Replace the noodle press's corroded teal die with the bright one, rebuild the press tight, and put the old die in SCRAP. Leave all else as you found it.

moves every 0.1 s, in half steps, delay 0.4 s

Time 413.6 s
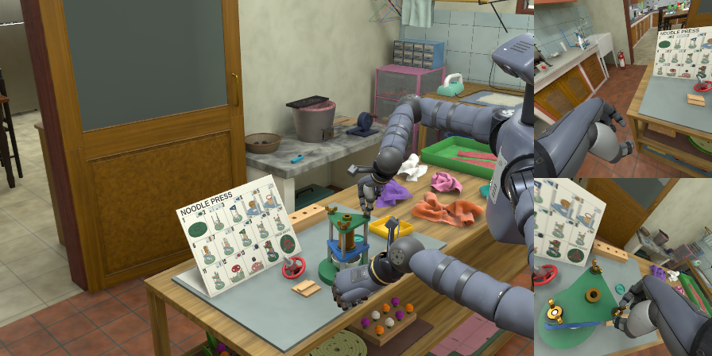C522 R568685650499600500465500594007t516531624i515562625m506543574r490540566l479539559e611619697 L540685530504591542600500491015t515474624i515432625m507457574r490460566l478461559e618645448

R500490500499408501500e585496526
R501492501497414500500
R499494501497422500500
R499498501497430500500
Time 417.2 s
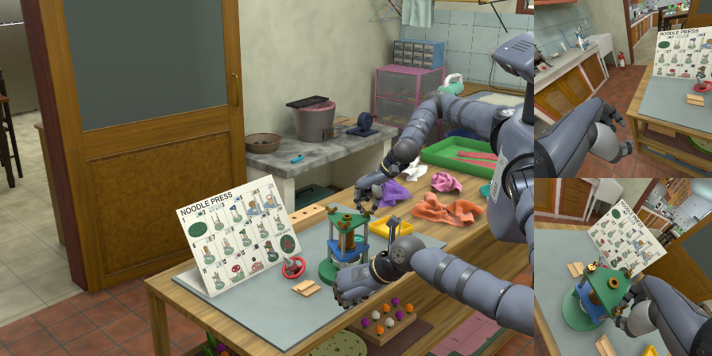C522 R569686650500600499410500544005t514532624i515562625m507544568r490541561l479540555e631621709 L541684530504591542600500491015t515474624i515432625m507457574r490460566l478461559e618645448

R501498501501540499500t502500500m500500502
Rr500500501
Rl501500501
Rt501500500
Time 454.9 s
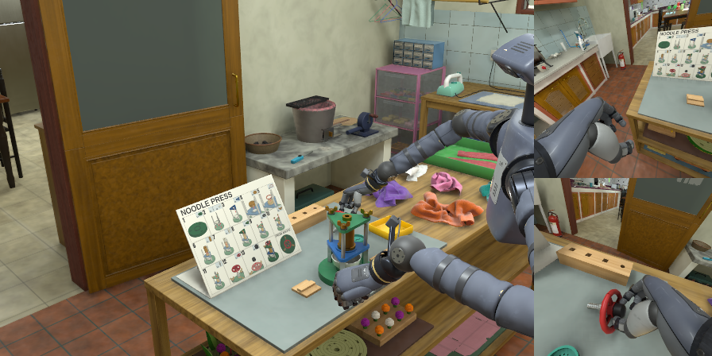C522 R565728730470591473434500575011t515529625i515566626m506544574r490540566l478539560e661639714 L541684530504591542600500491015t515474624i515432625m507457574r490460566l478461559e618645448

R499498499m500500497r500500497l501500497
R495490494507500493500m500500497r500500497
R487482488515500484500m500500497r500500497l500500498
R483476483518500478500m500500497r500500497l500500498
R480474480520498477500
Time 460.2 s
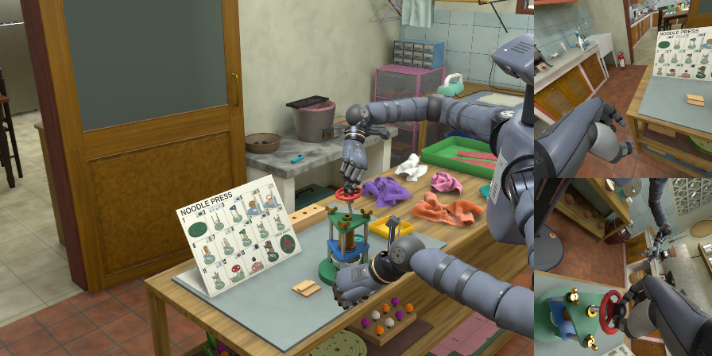C522 R554665647464593494517500402010t515530624i515565625m507545563r490543556l478542551e633624710 L541684530504591542600500491015t515474624i515432625m507457574r490460566l478461559e618646448

hold
hold
hold
hold
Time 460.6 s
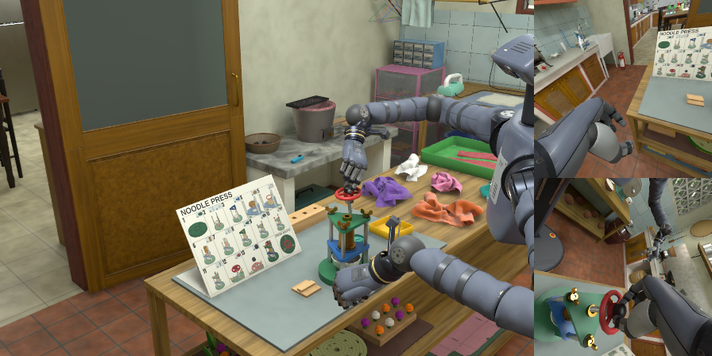C522 R554665647464593494517500402010t515530624i515565625m507545563r490543556l478542551e633624710 L541684530504591542600500491015t515474624i515432625m507457574r490460566l478461559e618646448

R503500500495500510500
R503502500493500519500
R504502502495500518500
R506502500495500512500
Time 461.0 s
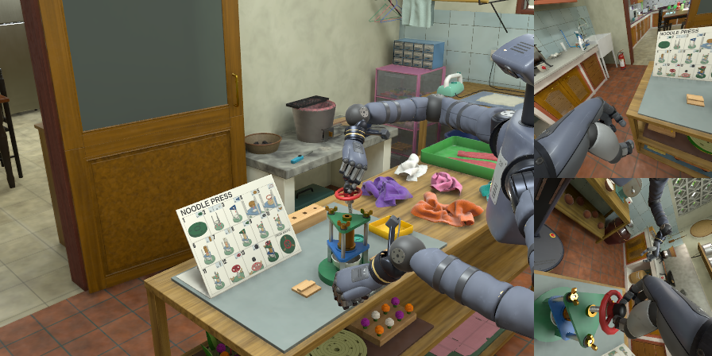C522 R554665647464593494517500402010t515530624i515565625m507545563r490543556l478542551e633624710 L541684530504591542600500491015t515474624i515432625m507457574r490460566l478461559e618646448

R503500500497500508500
hold
hold
hold
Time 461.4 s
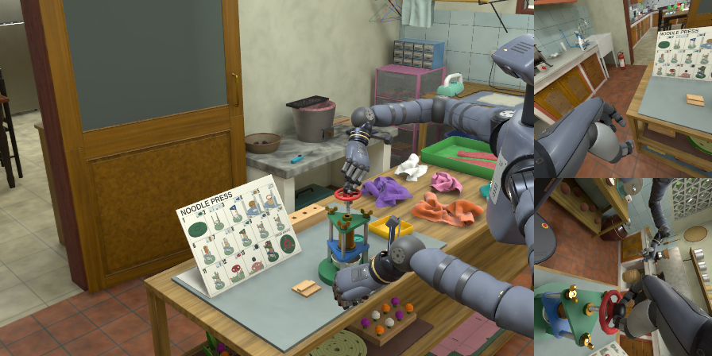C522 R554666647454588490517498402010t515530624i515565625m507545563r490543556l478542551e638626711 L541684530504591542600500491015t515474624i515432625m507457574r490460566l478461559e618646448

hold
hold
hold
hold
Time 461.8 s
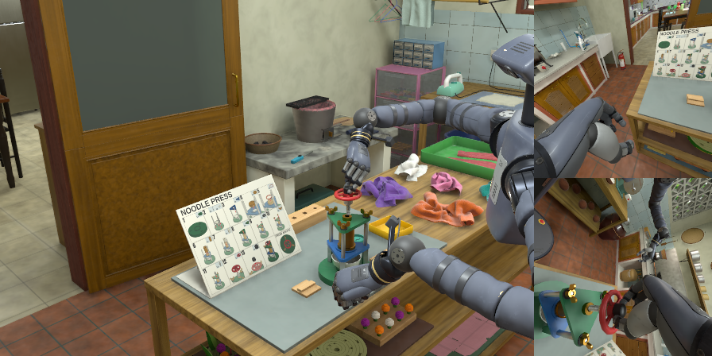C522 R554666647452587489517498402010t515530624i515565625m507545563r490543556l478542551e639626712 L541684530504591542600500491015t515474624i515432625m507457574r490460566l478461559e618646448

hold
hold
hold
R497502497
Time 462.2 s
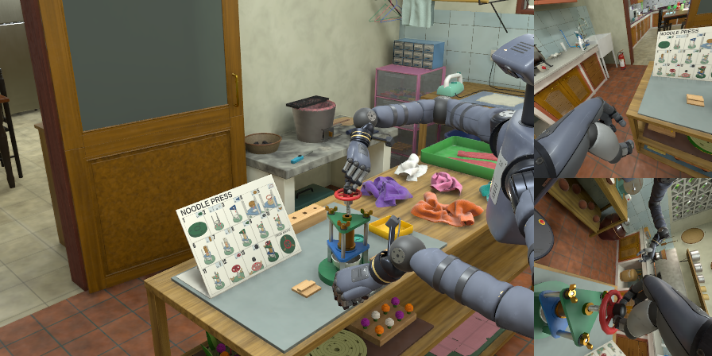C522 R554666647452587489517497402010t515530624i515565625m507545563r490543556l478542551e639626712 L541684530504591542600500491015t515474624i515432625m507457574r490460566l478461559e618646448

R495506497
R496508498
R499508501
hold
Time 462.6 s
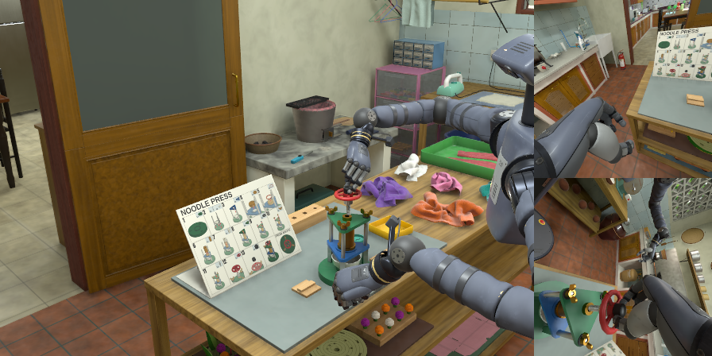C522 R554666647452587489517497402010t515530624i515565625m507545563r490543556l478542551e639626712 L541684530504591542600500491015t515474624i515432625m507457574r490460566l478461559e618646448

hold
hold
R497500500
R497496500
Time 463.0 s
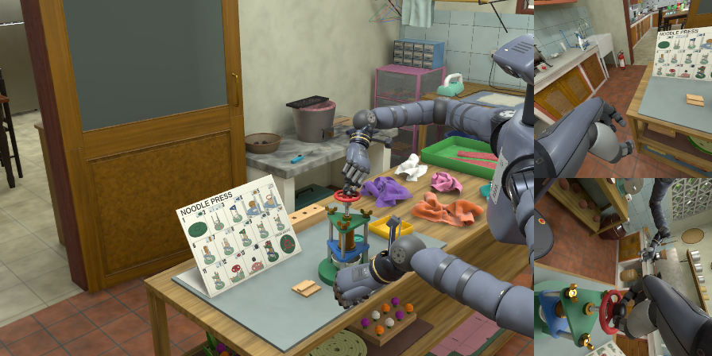C522 R554667647452587489518497402010t515530624i515565625m507545563r490543556l478542551e639627712 L541684530504591542600500491015t515474624i515432625m507457574r490460566l478461559e618646448

R497492500
R497490500
R497490500
hold
hold
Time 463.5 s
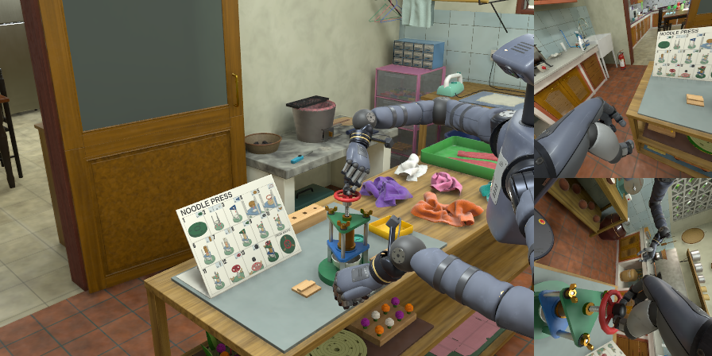C522 R554667647452587489518497402010t516530624i515565625m507545563r490543556l478542551e639627712 L541684530504591542600500491015t515474624i515432625m507457574r490460566l478461559e618646448

hold
hold
hold
hold
